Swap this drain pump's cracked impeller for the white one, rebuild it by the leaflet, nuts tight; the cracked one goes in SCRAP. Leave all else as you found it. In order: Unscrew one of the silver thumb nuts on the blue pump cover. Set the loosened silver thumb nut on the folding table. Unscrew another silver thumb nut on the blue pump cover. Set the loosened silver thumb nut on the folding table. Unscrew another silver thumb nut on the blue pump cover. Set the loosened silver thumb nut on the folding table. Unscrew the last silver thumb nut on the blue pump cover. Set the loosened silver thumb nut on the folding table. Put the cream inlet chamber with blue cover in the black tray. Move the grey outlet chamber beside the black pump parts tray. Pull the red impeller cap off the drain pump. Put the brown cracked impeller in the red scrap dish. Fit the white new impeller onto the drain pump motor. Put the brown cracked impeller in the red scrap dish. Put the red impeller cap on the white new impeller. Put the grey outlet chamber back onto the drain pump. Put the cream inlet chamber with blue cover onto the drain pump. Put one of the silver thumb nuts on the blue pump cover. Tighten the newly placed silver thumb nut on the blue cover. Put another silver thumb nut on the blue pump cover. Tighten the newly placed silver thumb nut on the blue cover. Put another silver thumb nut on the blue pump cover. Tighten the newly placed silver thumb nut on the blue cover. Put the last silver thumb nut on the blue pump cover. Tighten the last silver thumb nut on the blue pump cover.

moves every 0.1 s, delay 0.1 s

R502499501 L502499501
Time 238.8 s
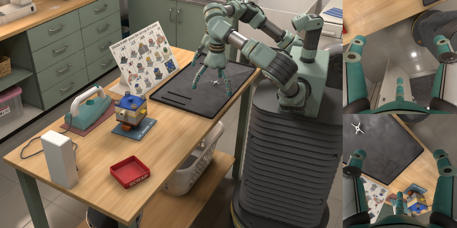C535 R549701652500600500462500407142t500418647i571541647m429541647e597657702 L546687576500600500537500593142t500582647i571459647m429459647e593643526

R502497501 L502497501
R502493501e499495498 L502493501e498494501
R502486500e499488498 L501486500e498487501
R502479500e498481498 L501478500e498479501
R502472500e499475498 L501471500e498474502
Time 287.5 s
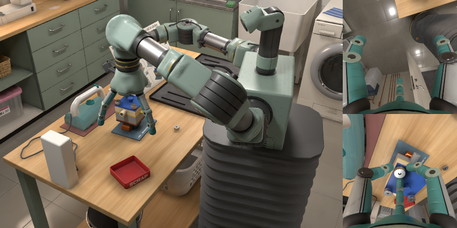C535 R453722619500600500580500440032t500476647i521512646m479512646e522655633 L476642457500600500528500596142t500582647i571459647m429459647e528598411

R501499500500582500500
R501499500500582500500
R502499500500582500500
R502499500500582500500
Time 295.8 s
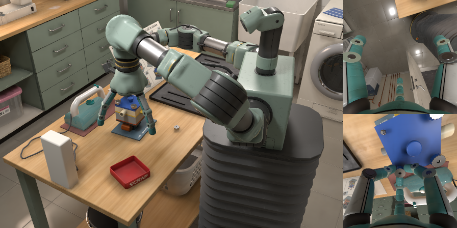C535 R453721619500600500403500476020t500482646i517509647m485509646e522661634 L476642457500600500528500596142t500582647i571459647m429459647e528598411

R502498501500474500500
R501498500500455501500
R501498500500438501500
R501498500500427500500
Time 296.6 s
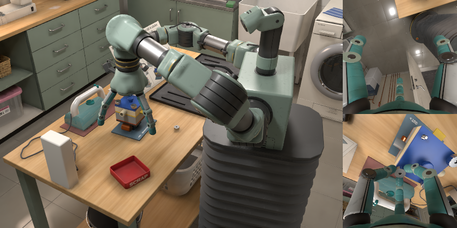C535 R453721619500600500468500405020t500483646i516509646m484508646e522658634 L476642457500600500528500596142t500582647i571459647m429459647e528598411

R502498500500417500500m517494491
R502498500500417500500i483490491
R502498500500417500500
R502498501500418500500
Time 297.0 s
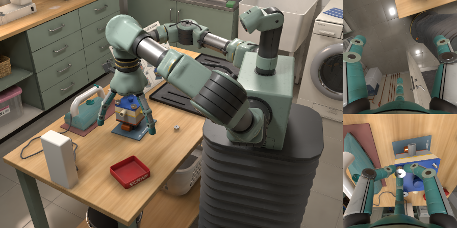C535 R453721619500600500552500415019t500483646i516508646m484508646e522655633 L476642457500600500528500596142t500582647i571459647m429459647e528598411

R502498501500418500500
R502498501500418501500
R502498501500418501500
R502498501500418500500
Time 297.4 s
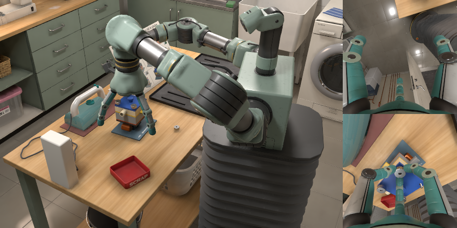C535 R453721619500600500599500485019t500483646i516508646m484508646e522653633 L476642457500600500528500596142t500582647i571459647m429459647e528598411

R502498501500418500500
R502498501500418500500
R502498501500417500500i484491491m518495491
R502498501500417500500
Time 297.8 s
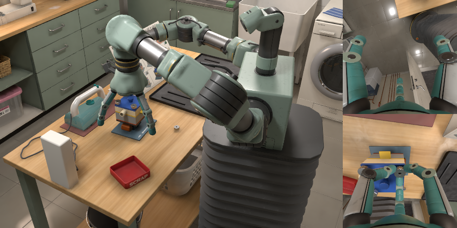C535 R453721619500600500576500565019t500482646i516508646m484508646e522651632 L476642457500600500528500596142t500582647i571459647m429459647e528598411

R502498501500417500500
R502498501500418500500
R502498501500420500500
R502498501500430500500
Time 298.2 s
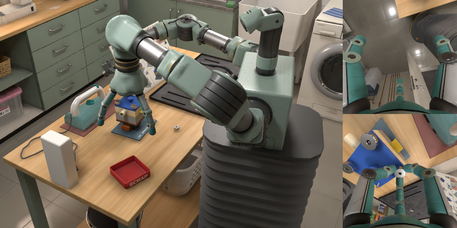C535 R453721619500600500498500600019t500482646i516508646m484508646e522650632 L476642457500600500528500596142t500582647i571459647m429459647e528598411

R502498501500443500500t500509496i487493494m513496494
R502498501500463500500t500503499i495498498m505499498
R501499501500479500500t500499500i501500500m499500500
R501499501t500498500i501501500m498501500
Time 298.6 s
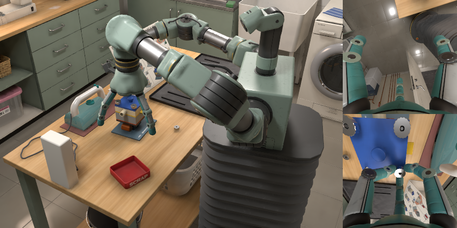C535 R453721619500600500437500578020t500482646i517508647m484508646e522649632 L476642457500600500528500596142t500582647i571459647m429459647e528598411

R501499501500500500500t500497500i502501500m497502500
R502499501500512500500t500497500i503502500m497502500
R502499500500527500500
R502499500500546500500
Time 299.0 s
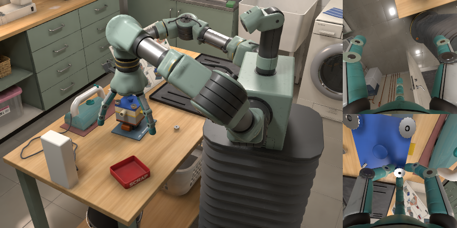C535 R453721620500600500434500575027t500478646i519510647m481510646e522649632 L476642457500600500529500596142t500582647i571459647m429459647e528598411

R502499500500562500500t500499500i501501500m499501500
R502499500500574500500t500499500m499501500
R502499500500579501500t500499500i500501499
R502499500500581501500m499501500
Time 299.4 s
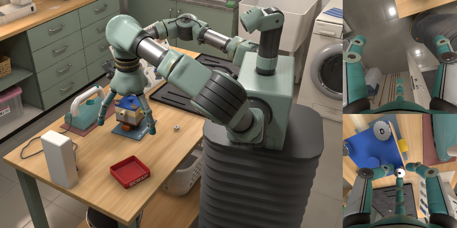C535 R453721620500600500484500599031t500477647i521511647m480511646e522649632 L476642457500600500528500596142t500582647i571459647m429459647e528598411

R502499500500582501500i500501500
R502499500500582500500
R501498500500582500500
R501498500500582500500e498511499
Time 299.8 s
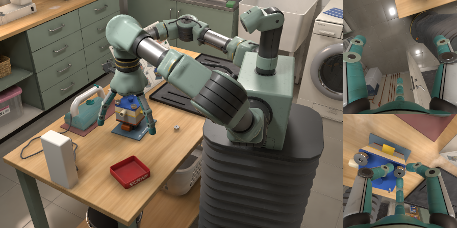C535 R453721620500600500564500577032t500476647i521512647m479512646e522651632 L476642457500600500528500596142t500582647i571459647m429459647e528598411

R501499500500582500500
R502499500500582500500
R502499500500583501500
R502499500500583500500
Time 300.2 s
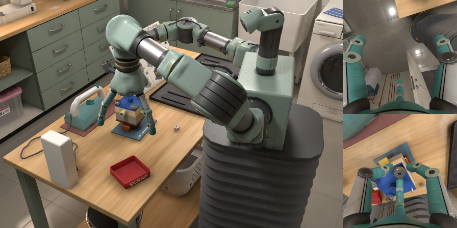C535 R453721619500600500600500501032t500476647i521512647m479512646e522653633 L476642457500600500528500596142t500582647i571459647m429459647e528598411

R502499500500583500500
R501498500500582500500
R502499500500582500500
R502499500500582500500
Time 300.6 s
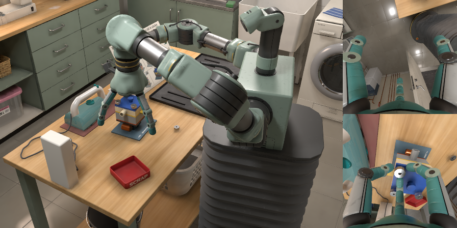C535 R453721619500600500565500424032t500476647i521512647m479512646e522655633 L476642457500600500528500596142t500582647i571459647m429459647e528598411

R502499501500582500500
R501498500500582500500
R501499500500582500500
R502499500500582500500
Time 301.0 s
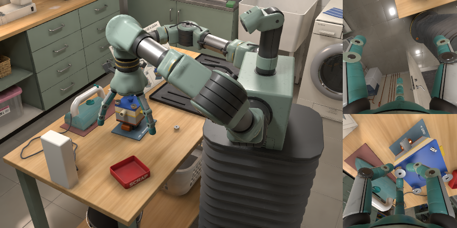C535 R453721619500600500484500401032t500476647i521512647m479512646e523658634 L476642457500600500528500596142t500582647i571459647m429459647e528598411

R502499500500580500500t500504500i496498500m503498500
R502499500500570500500t500505500i495497500m504498500
R502499500500556500500t500505500i495497500
R501499500500536500500t500505500i495497500m504498500
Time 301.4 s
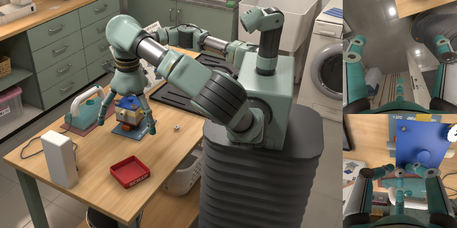C535 R453721619500600500416500446027t500479647i519511647m481511646e523660634 L476642457500600500528500596142t500582647i571459647m429459647e528598411

R501498501500520500500t500505500i499500499m504498500
Rt500500499m504498500
Rt500504498i493497497m503498498
R501499500t500508496i486493494m508495495
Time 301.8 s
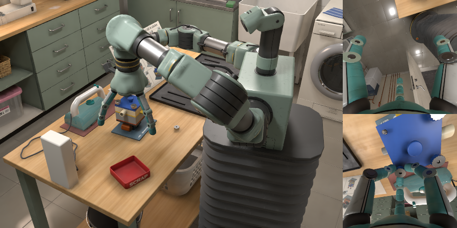C535 R453721620500600500403500475023t500482647i519510647m484510647e522661634 L476642457500600500528500596142t500582647i571459647m429459647e528598411

Rt500511495i484492493m510494494
hold
Ri487492494
R502498500500498501500t500510496
R502498500500488501500
R502499500500474500500
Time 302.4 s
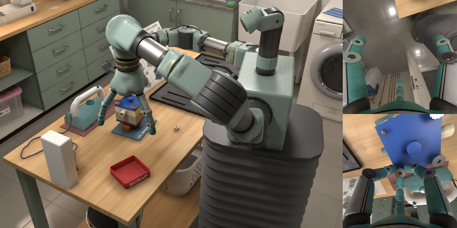C535 R453721619500600500403500475020t500482646i517509647m485509646e522661634 L476642457500600500528500596142t500582647i571459647m429459647e528598411

R501499500501455500500
R501498500501438500500i487490493
R501498500500427500500
R501498500500421500500
